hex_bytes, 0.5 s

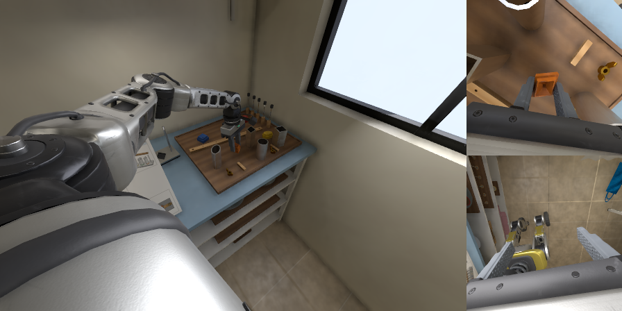R 293 134 -69, 0 100 0, 73 0 -68, 110. L 10 478 563, 10 99 -6, -54 0 -84, 34. Base. Head 43 44. Camera 539, 0 69 72, 100 0 0

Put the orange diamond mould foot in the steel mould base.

8008008008008008000003AB91740981F800715CA4800800800800800
